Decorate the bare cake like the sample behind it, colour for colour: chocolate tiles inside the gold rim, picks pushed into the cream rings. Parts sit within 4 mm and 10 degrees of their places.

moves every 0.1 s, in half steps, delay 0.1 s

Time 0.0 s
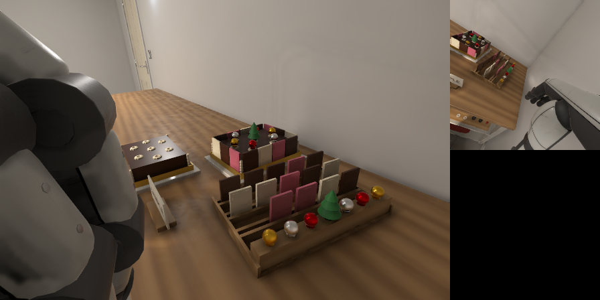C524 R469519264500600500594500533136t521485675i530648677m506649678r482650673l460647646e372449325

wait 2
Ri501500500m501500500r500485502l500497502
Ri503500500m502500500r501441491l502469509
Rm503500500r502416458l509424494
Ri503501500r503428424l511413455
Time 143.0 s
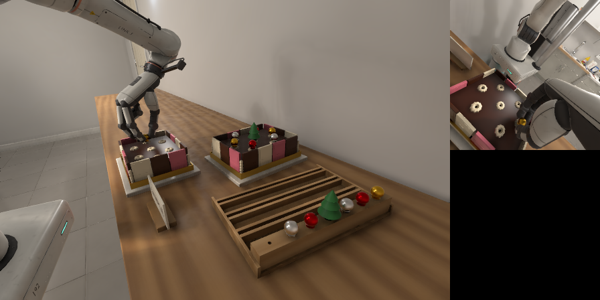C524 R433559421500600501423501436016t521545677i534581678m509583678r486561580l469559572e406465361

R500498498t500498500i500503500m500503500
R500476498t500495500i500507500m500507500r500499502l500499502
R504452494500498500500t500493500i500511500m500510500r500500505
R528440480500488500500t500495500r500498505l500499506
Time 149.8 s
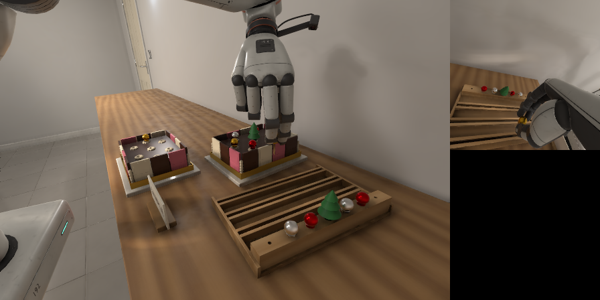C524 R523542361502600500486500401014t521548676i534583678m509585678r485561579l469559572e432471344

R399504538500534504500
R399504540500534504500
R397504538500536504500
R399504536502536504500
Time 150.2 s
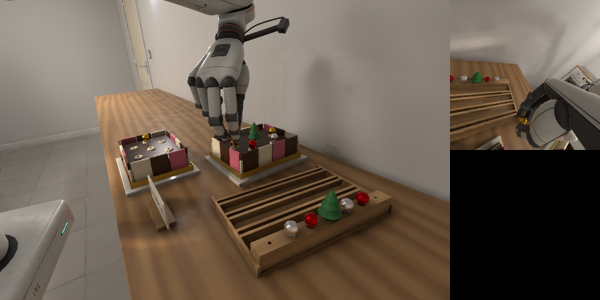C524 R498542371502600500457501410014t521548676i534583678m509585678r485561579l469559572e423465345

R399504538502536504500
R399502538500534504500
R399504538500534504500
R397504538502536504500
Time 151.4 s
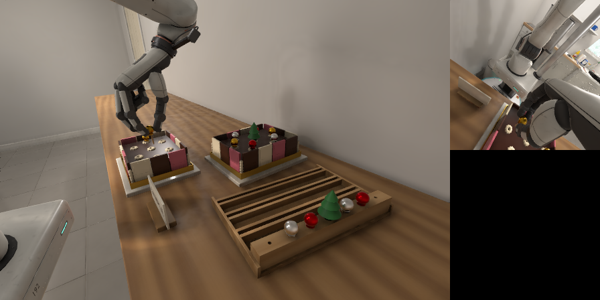C524 R449544391501600499414501450014t521548676i534583678m509585678r485561579l469559572e405455341

hold
hold
hold
R506518496500502506500
R512536495499502510500
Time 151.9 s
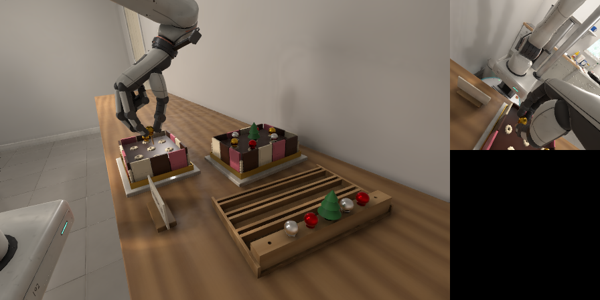C524 R449544390500600500414500450014t521548676i534583678m509585678r485561579l469559572e405456341

R510538497
R502530498
R498526498
R498526498500498500500
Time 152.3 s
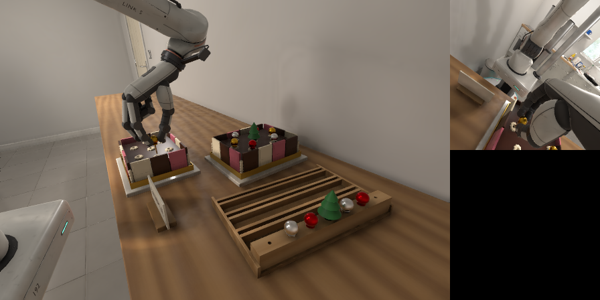C524 R451552390495600499413496450014t521548676i534583678m509585678r485561579l469559572e409458344

R500524498
R500520498
R498516496
R498510496
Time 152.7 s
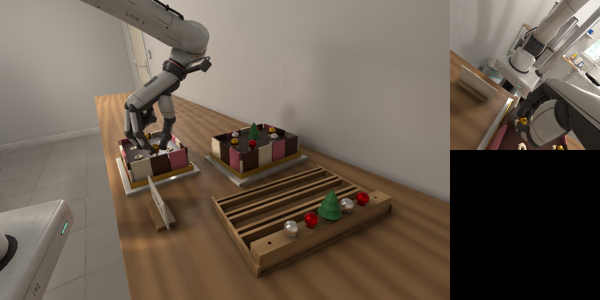C524 R451558390495600499414495450014t521548676i534583678m509585678r485561579l469559572e411459346

hold
hold
hold
R500502498t500505499i499497499m500497499
R500504498t501500500i500499500m500499500
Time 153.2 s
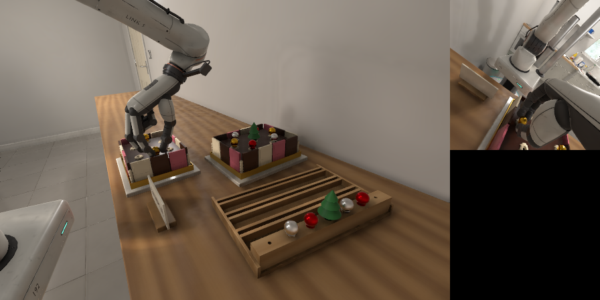C524 R451559390495600499414496450014t521548676i534583678m509585678r485561579l469559572e411459346

R498502498t500499500i500501500m500501500
Rt500499500i500502500m500502500
Rt500499500i500503500m500503500
R500494498t500498500i500503500m500503500
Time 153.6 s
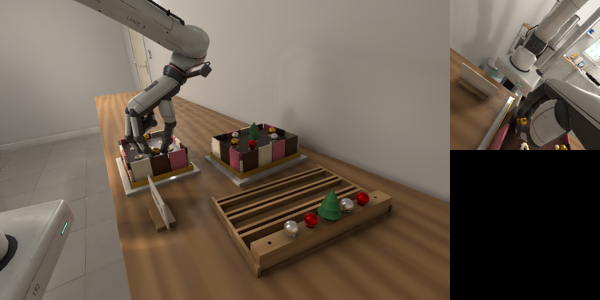C524 R451560390495600499414495450017t522546677i534584678m509586678r485561579l469559572e411459346

R500474498t500492500i500510500m500508500r500497504l501498503
R504452494500498500500r501496505l501496505
R524442478500484498500r500497509l501497508
R547444460500470498500r500499506l500499504
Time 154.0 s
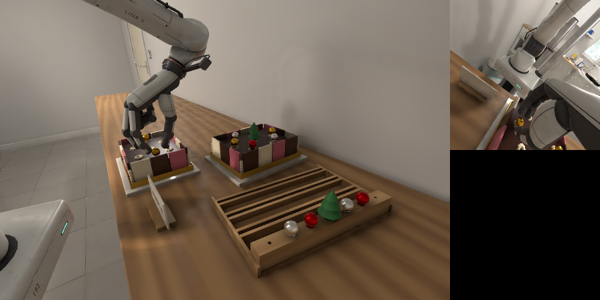C524 R451554390495600499414496449031t522540677i534593678m509593678r486558583l469557575e410458345

R562464447500464500500l501500503
R573484442498464500500r500500503l501500502
R575500440498464498500r500500503l501499504
R575506438498462498500r500500503l500500503
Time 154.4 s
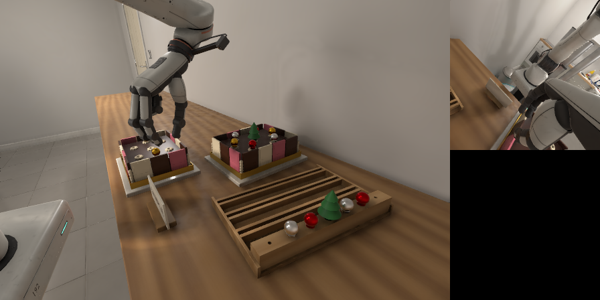C524 R464546380496600499429497429035t521538677i534595678m509595678r486557589l470556580e411458343

R575508436498464498500r500500503l500500503
R575506438498464498500
R575506436498462496500r500500502l501500501
R575506438498462496500
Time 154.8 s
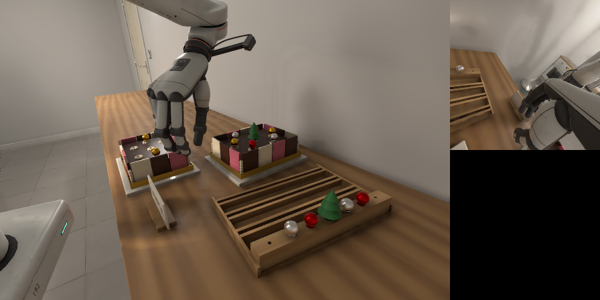C524 R481548367497600499452497413035t521538677i534595678m509595678r486557593l469555584e414459341

R575506438500464496500
R575506438500464496500
R575506436500462496500
R575504438500462496500
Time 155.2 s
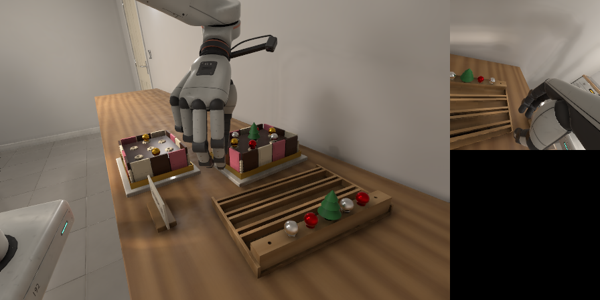C524 R500550352498600499481499402035t521538677i534595678m509595678r486557594l470555585e417459336

R575504438500464496500
R573506438500464496500
R575506438500462496500
R575506438500462496500
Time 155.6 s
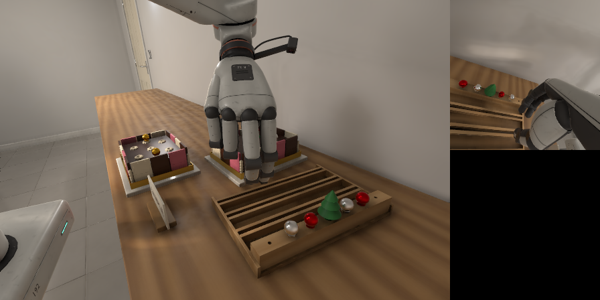C524 R516552338499600500509500400035t521538677i534595678m509595678r486557594l470555585e419459332

R573510440500464496500
R565518445500468496500
R548526458500474496500
R528526474500480496500
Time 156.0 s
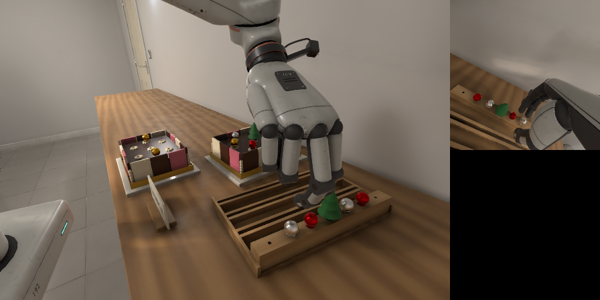C524 R532555326499600500534501406035t521538677i534595678m509595678r486557594l470555585e423460328

R511516489
hold
R500498498498500498500
hold
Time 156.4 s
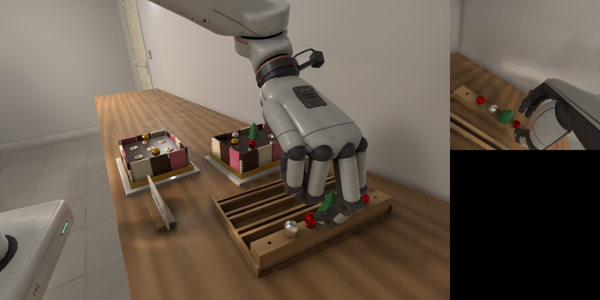C524 R534558324500600500540501408035t521538677i534595678m509595678r486557594l470555585e423460328

R498502500t500503500i500497500m499497500
R498520500t500505500i500495500m499495500
R498536498t500505500i500495500
R498534498t500504500i500494500m500495500
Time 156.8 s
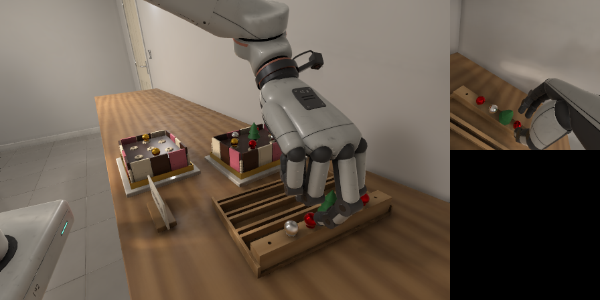C524 R534560324500600500540500408030t522541677i534592678m509592678r486557594l470555585e423460328

R498522498t500504500i500494500m500495500
R498508500t500504500i500494500m500495500
Rt500504500i500494500m500495500
Rt499500500i500494500m500495500
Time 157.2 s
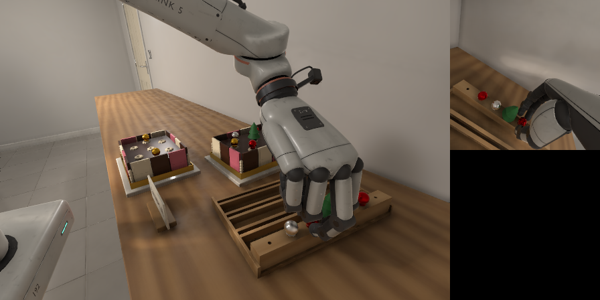C524 R534565324500600500540500408018t522546677i534584678m509586678r486557594l470555585e425461328

Ri500494500m501500500
Rt500502499i499498499m500499499
Rt501508498i499499499m500498499r500500498l500500499
Rt501512497i499499499m500495498r500500496l501500496
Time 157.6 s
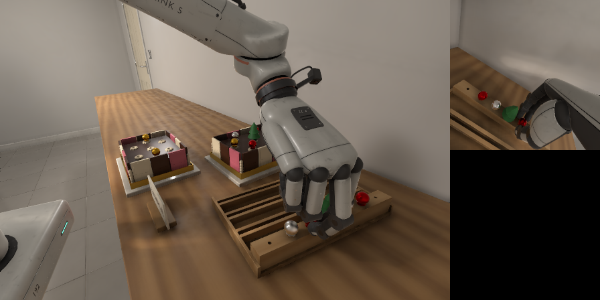C524 R534565324500600500540500408016t521545677i534580678m509585678r486557594l470555585e425461328

Rt501509498m500496499r500500496
Rm500496498r500500496l501501496
R498494498r500500496l501501496
R498468498i499496499r500500496
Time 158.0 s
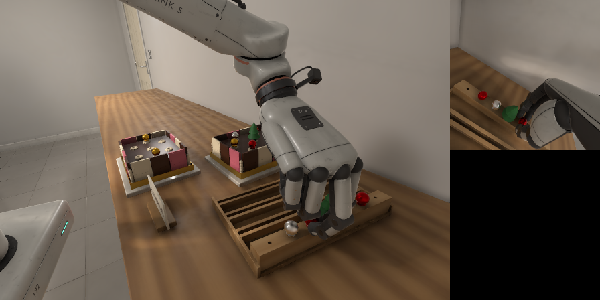C524 R534565324500600500540500408014t522547676i534581678m509585678r486557590l470556581e425461328

R498438500r500501496l501501497
R494412504500498500500m499495498r500501496l500501497
R483406511r500501496l500501497
R459420531500498500500t501509498r499501496l500501497
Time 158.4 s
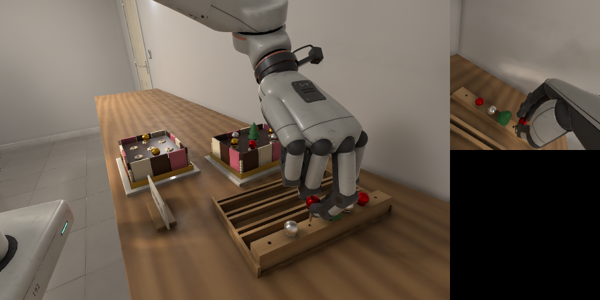C524 R534554324500600500540500409014t522547676i534581678m509584678r486558585l470557576e421459327

R434450551500498500500t501510497i499496498m500495498
R417474564r499502498l500501498
R413490565500498502500r500502498l500501499
R412500567500496502500m500494498l500501499
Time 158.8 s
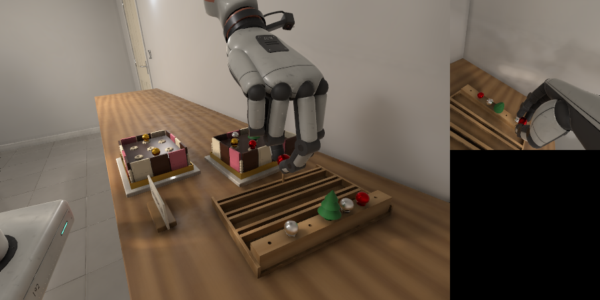C524 R519541336501600500542499409014t522548676i533581678m509584678r486559581l469559573e405453327

R412504567r500502499
R410504567502498504500
R413504565502498504500
R413504565502498502500
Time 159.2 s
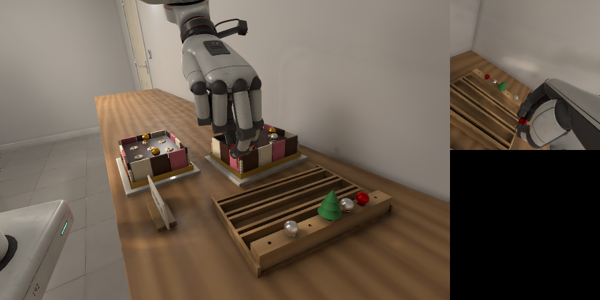C524 R502541349501600499543499410014t522548676i533581678m509584678r486561580l469559572e397451327

R413504565502496502500
R411504565
R413504565
R413504565500498504500
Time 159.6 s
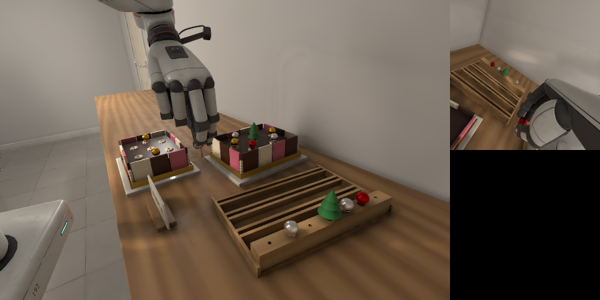C524 R483542363502600500545499411014t522548676i533581678m509584678r486561580l469559572e390449325

R410504567
R410504567502496504500
R413504565
R413504565
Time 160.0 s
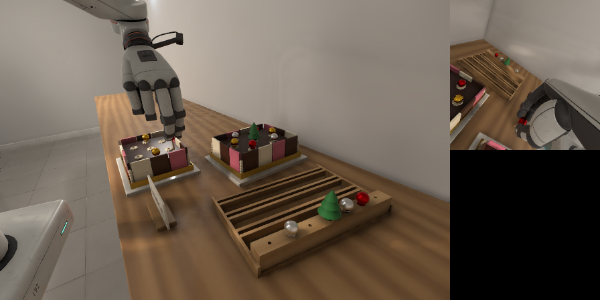C524 R465543378501600499547499412014t522548676i533581678m509584678r486561580l469559572e387449326

R413506565502498502500t499509498
R415504563502496502500
R413504565
R417504562502498504500
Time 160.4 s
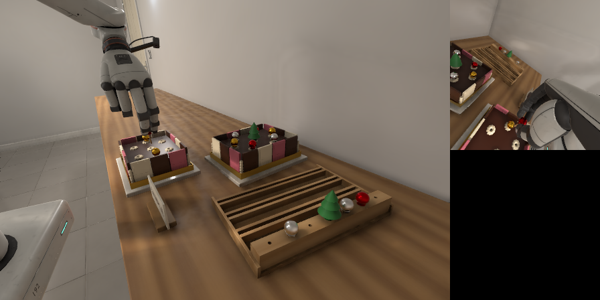C524 R443543394502600499549499413014t521547677i533581678m509584678r486561580l469559572e386450331

R425504556
R440504545502498502500
R457504533
R477502516
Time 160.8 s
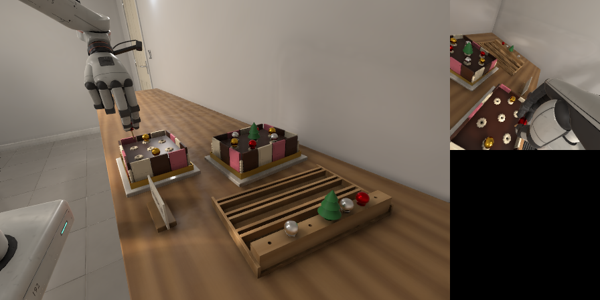C524 R430544405501600499550499413014t521547677i533581678m509584678r486561580l469559572e385451336

hold
R500500498
hold
hold
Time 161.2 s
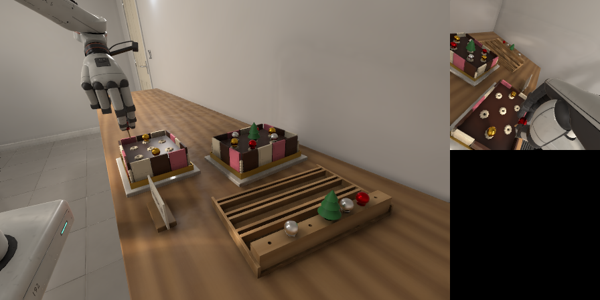C524 R427544407500600500550500413014t521547677i533581678m509584678r486561580l469559572e385451338

hold
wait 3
R504520504494500500500
R505538512490500499500
R503540510492500499500
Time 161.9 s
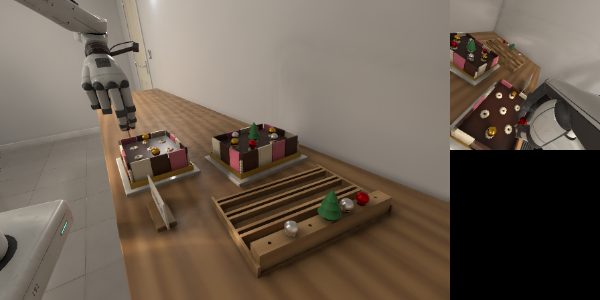C524 R427546408500600498550498413014t521547677i533581678m509584678r486561580l469559572e385451340

R502528500
R500526496
R500526498
R500524498
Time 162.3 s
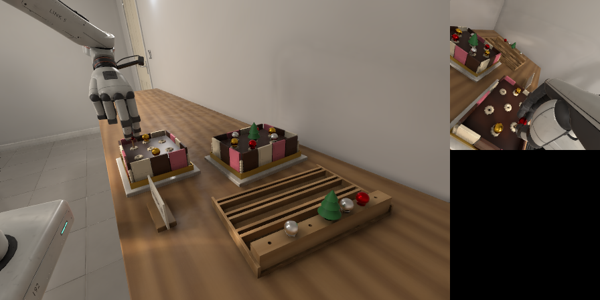C524 R427554409501600494550495413014t521547677i533581678m509584678r486561580l469559572e386454346

R500520498t500510497i500497499m500494497
R500516498
R500510498
hold
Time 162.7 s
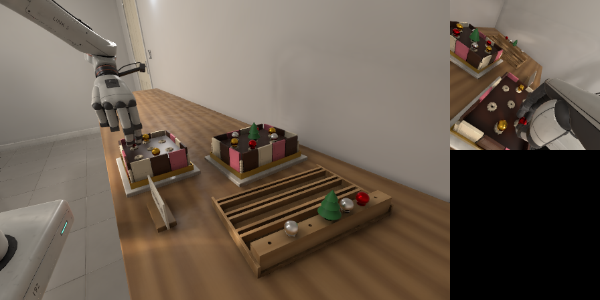C524 R428559409501600495550495413013t521548676i534581678m509584678r486561580l469559572e387454347

R500500498
hold
hold
R500500498t500507498i499498499m500495498
R500502498t500502500i500499500m500498500
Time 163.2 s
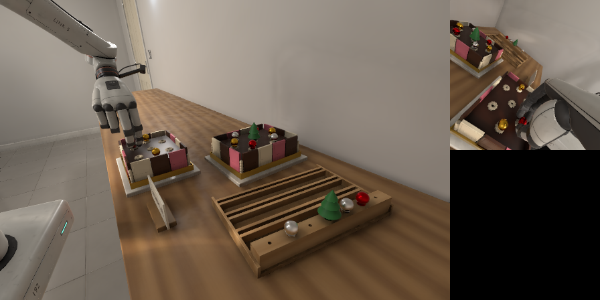C524 R428559409501600495550495413013t521548676i534581678m509584678r486561580l469559572e387454347

Rt500499500i500501500m500501500
Rt500499500i500501500
Rt500498500i500502500m500502500
R500496498t500498500i500503500m500503500
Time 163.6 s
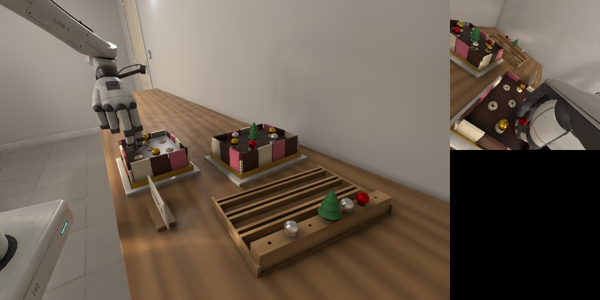C524 R428560409501600495550495413017t521546677i534582678m509586678r486561580l469559572e387454348

R500474498t500494500i500508500m500506500r500499502l500499502
R504450496t500493500i500511500m500508500r500500505l500500504
R523432486r500499506l500498504
R548432472r500499504l501497508
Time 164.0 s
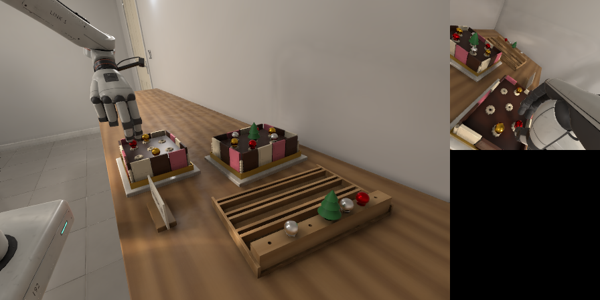C524 R428552409501600495550495413031t521540677i534591678m509593678r486561583l468559575e386453345

R576452458500502500500r500496506l501498505
R590480449500504500500r500497506l500500504
R599498446r500498506l501500502
R596504447500502498500r500500503l501499503
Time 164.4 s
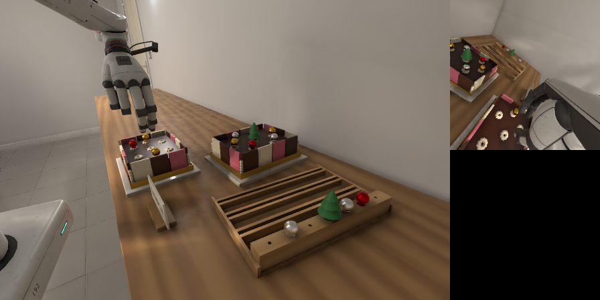C524 R445544400500600496548497413035t521538677i534594678m509595678r486557590l469557581e388451338

R597506445500502498500r500500503l501499503
R599506444500502498500
R599508444500502498500
R597508445500502496500
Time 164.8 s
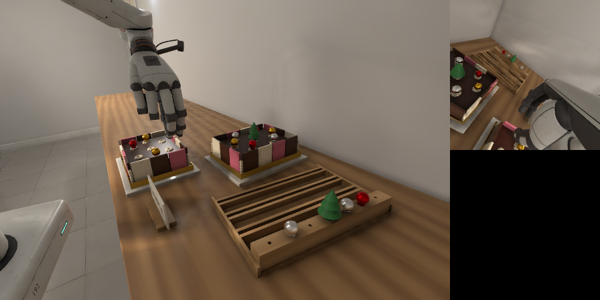C524 R469546387499600497547498412035t521538677i534594678m509595678r486557594l470556585e394451336

R597506445500502496500
R597506445
R597508443500502498500
R599508444
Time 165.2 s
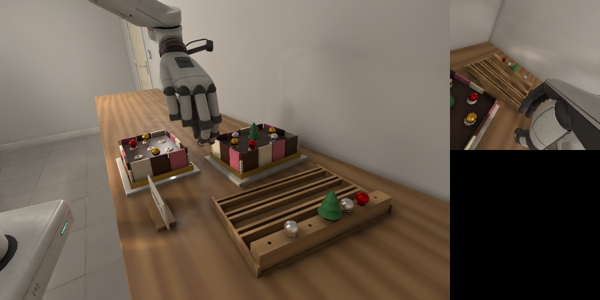C524 R488547377499600497546498411035t521538677i534594678m509595678r486557594l470556585e399452336

R597508445500504496500
R597508445
R599508444500502496500
R599508444502502498500
